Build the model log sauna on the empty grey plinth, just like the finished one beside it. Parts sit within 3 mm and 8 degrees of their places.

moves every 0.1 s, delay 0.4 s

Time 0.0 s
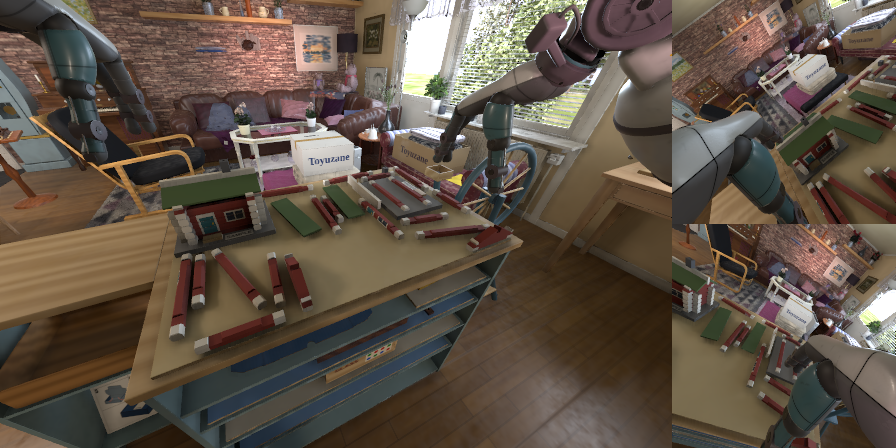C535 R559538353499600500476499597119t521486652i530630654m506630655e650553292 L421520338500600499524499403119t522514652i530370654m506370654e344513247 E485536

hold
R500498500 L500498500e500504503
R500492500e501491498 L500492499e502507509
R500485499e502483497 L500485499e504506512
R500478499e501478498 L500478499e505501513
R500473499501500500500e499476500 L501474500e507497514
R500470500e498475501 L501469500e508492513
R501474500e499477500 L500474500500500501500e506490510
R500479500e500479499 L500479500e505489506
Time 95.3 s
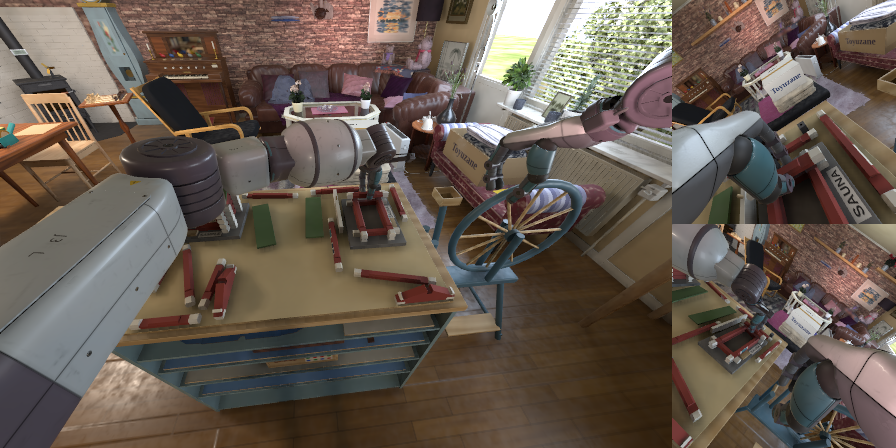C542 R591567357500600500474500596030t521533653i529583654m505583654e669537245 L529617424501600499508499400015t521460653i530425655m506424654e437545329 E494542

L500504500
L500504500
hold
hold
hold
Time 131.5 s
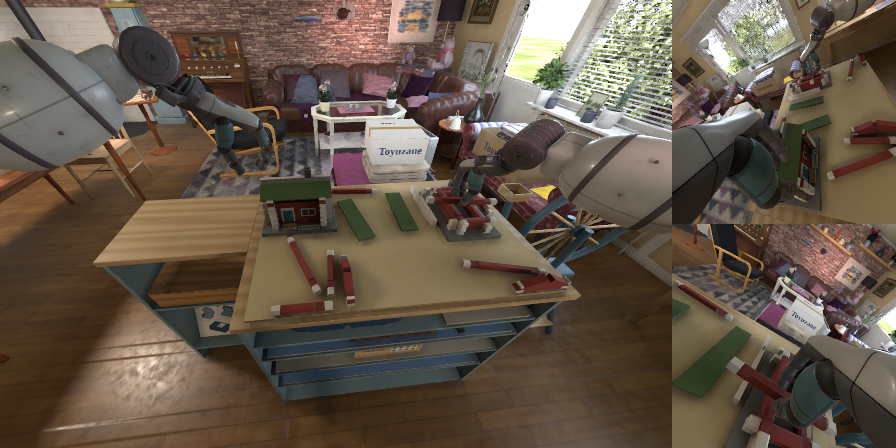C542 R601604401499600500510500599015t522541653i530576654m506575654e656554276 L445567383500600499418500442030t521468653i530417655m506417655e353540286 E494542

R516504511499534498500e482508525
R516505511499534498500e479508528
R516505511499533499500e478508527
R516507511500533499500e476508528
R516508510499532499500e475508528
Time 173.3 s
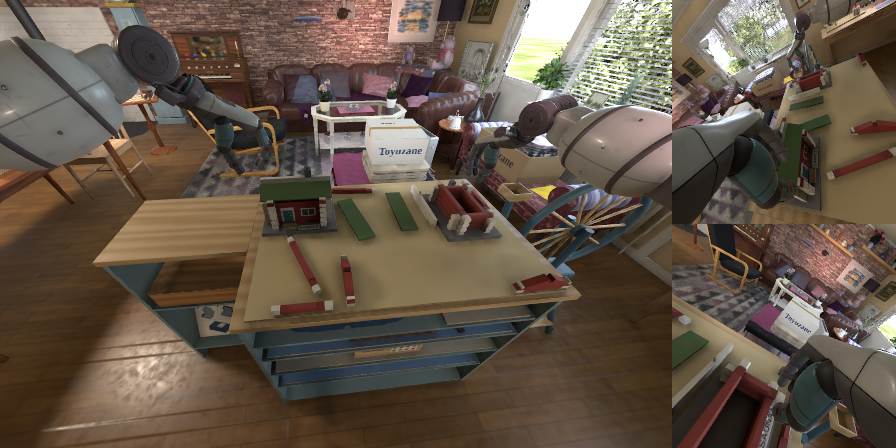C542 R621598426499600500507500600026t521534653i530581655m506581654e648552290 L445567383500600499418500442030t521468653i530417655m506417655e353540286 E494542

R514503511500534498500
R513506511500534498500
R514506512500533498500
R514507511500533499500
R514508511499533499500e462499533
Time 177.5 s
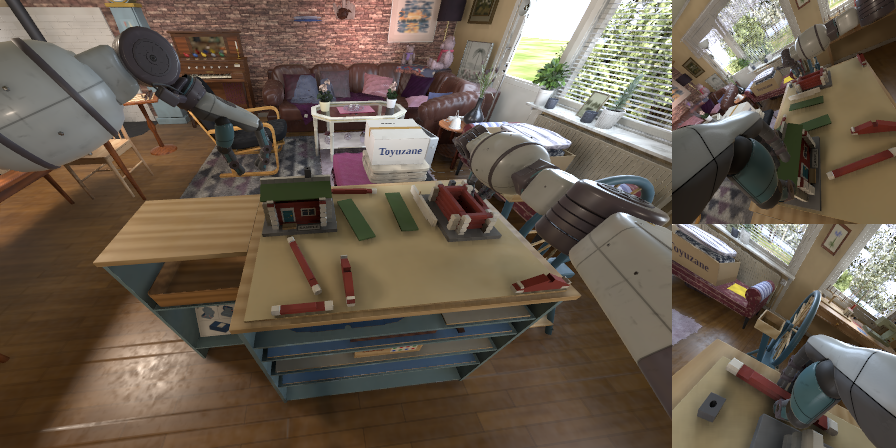C542 R639629439500600500600500502016t521539653i530575654m506576654e607563323 L445567383500600499418500442030t521468653i530417655m506417655e353540286 E494542

R487453493
R482458480500498500500
R478469466
R475485456499498500500e543503469
R474497453499498501500e539504469
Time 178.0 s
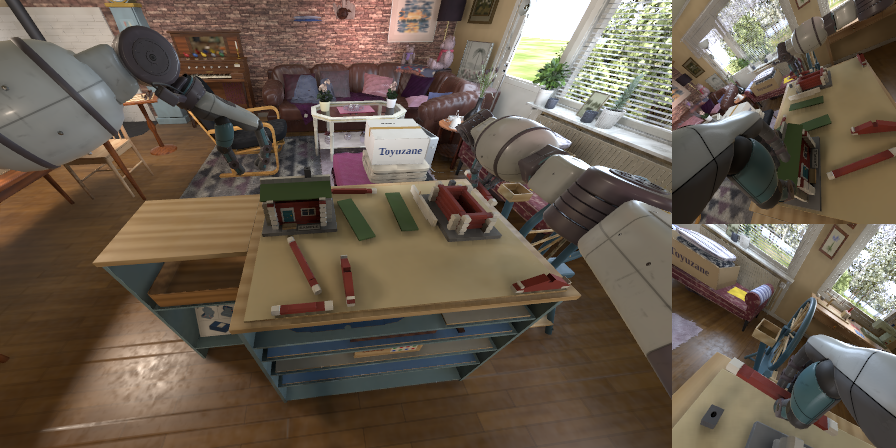C542 R638616440500600500600500502015t521540652i530575654m506575654e609556323 L445567383500600499418500442030t521468653i530417655m506417655e353540286 E494542

R476507457498498501500e531506472
R481513465498498501500e522508479
R487515478e512507487
R494514488
R498509496
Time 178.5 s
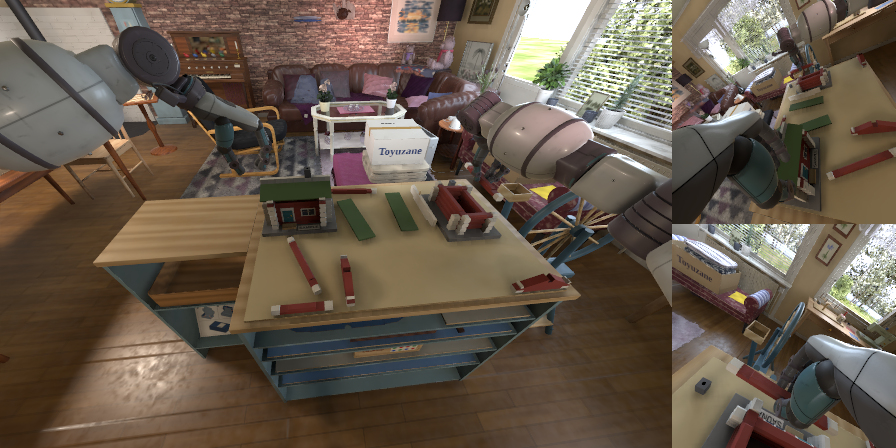C542 R627602424501600502600499506015t521540652i530575654m506575654e628555310 L445567383500600499418500442030t521468653i530417655m506417655e353540286 E494542

hold
hold
Rt500515496
hold
R500501499500499500500
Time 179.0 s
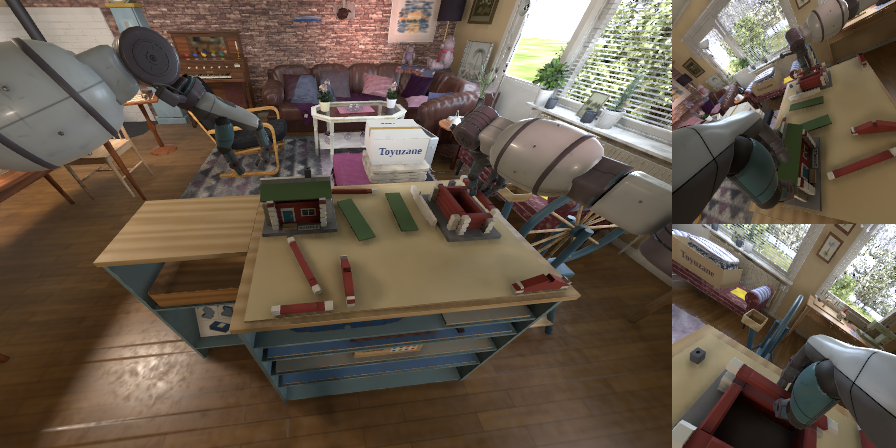C542 R621608414501600500600499507015t521540652i530575654m506575654e634558304 L445567383500600499418500442030t521468653i530417655m506417655e353540286 E494542

R499502500500499499500
R499504500500499498500
R499505500
R500505500500499499500
R500505500
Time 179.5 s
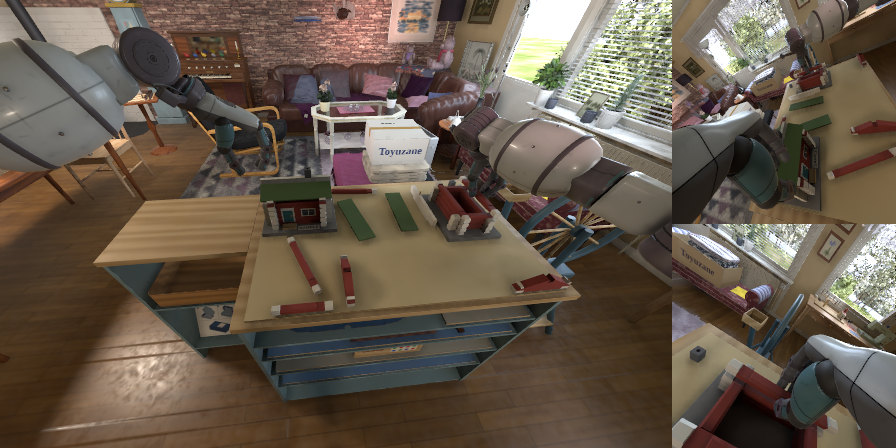C542 R621608414500600500600500508015t521540653i530575654m506575654e634558304 L445567383500600499418500442030t521468653i530417655m506417655e353540286 E494542

R500505500
R500506499
R500505500
R500506500
hold
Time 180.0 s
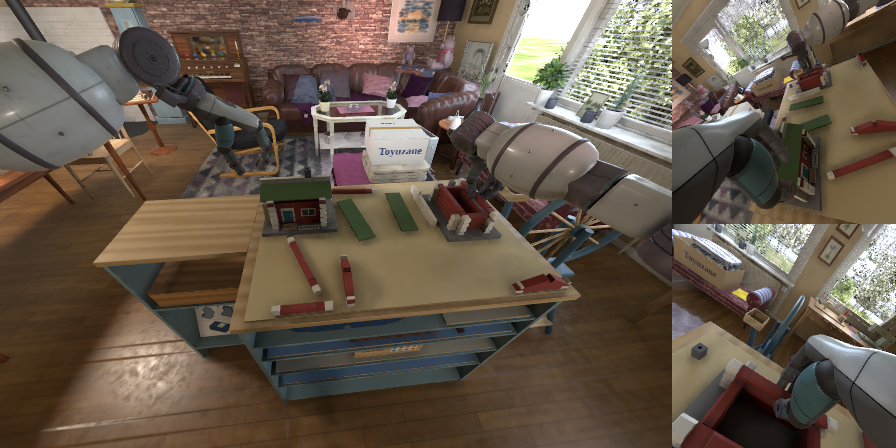C542 R621611414503600500600498510015t521540653i530575654m506575654e634559304 L445567383500600499418500442030t521468653i530417655m506417655e353540286 E494542

hold
R500501500
R500497499500500500500
R500497500500501500500
R500499500501502500500
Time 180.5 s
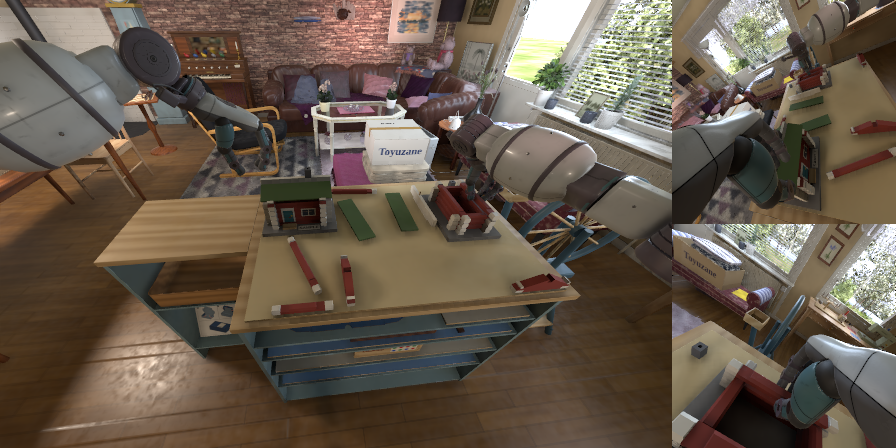C542 R621612414503600500600497509015t520540653i530575654m506575654e634560304 L445567383500600500418500442030t521468653i530417655m506417655e353541286 E494542

R499502500
R500504499
R500503500
R500501501
R499500501
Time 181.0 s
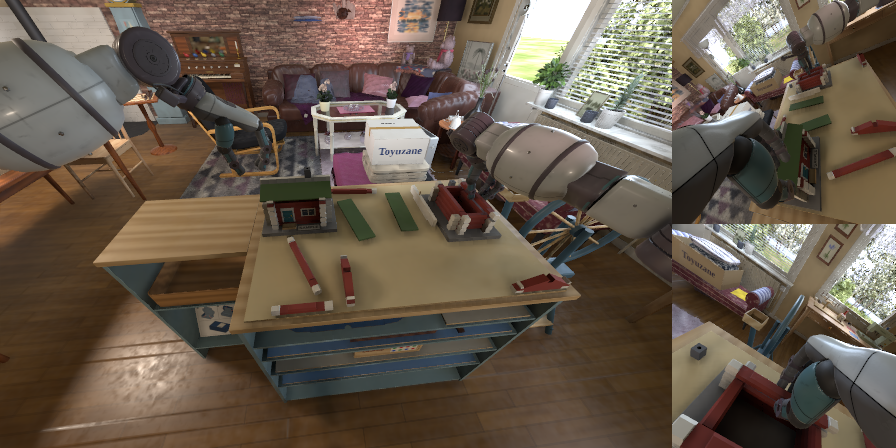C542 R621611414503600501600497508015t520540653i530575654m506575654e634559304 L445567383500600499418500442030t521468653i530417655m506417655e353540286 E494542

R499500500
R499500499
R500500498
R501500499
R501500500499501500500
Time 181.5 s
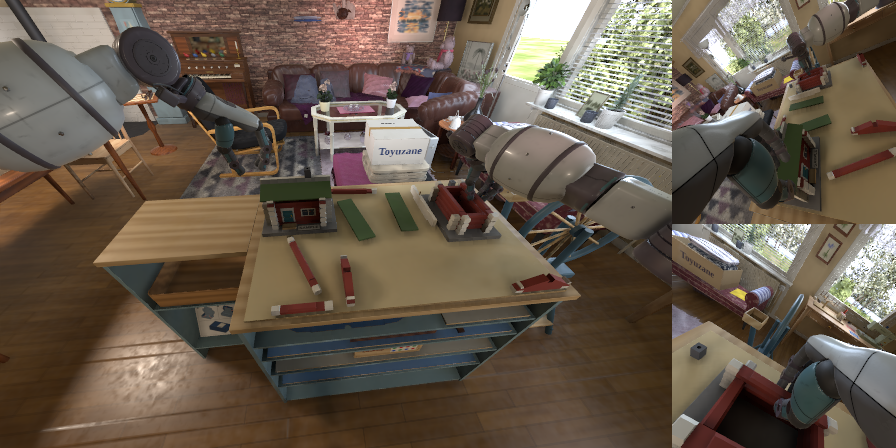C542 R621612414503600501600497508015t520540653i530575654m506575654e634560304 L445567383500600499418500442030t521468653i530417655m506417655e353540286 E494542

R501500501499500500500
R500501501500499500500
R500501501
hold
R500500500
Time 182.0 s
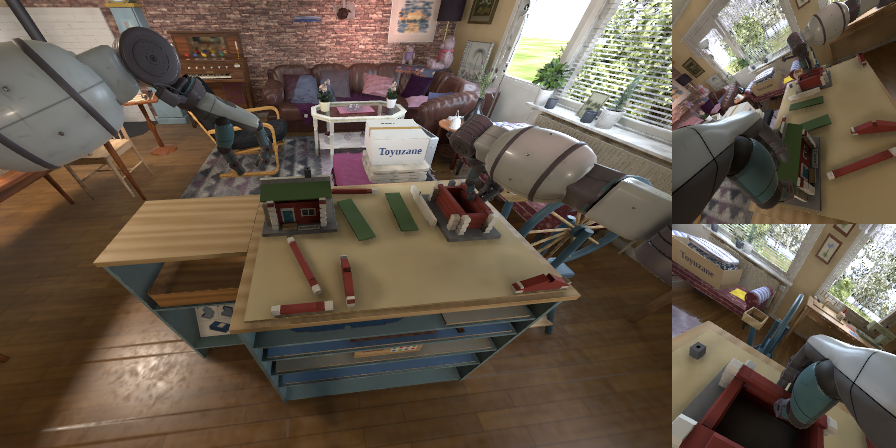C542 R621612413503600500600497507015t520540653i530575654m506576654e634560304 L445567383500600499418500442030t521468653i530417655m506417655e353540286 E494542

R500501499
R500502499
hold
hold
Rt501508498i500495499m500497499
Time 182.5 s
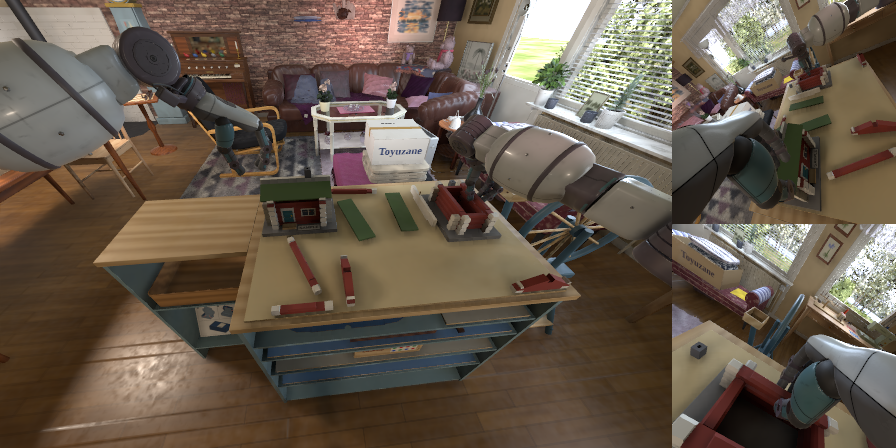C542 R621612414503600501600497508015t520540653i530575654m506575654e634560304 L445567383500600499418500442030t521468653i530417655m506417655e353540286 E494542

Rt499500500i500499500m500499500
Rt500499500i500501500m500501500
hold
Rt500499500i500501500m500501500
Ri500501500m500502500
Rt500495500i500505500m500506500
Rt501495500i500506500
hold
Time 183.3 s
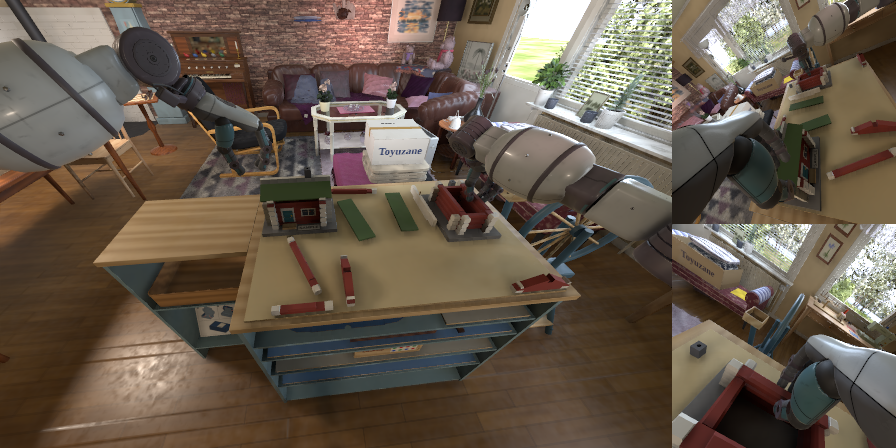C542 R621613414503600501600497508019t520538653i530577655m505577654e634560304 L445567383500600499418500442030t521468653i530417655m506417655e353540286 E494542

Rt501499500
R500497500
R500490500
R494484496500498500500
R483482489500495500500e508491494
R471485481500491500500
